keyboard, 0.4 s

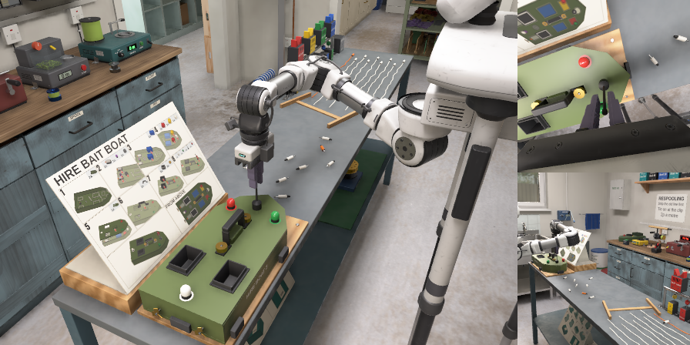R -19 623 915, 0 100 1, 52 -1 85, 15. Base. Camera 790, -1 55 84, 100 2 0

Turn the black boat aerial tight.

> a1 r1 w1 q48
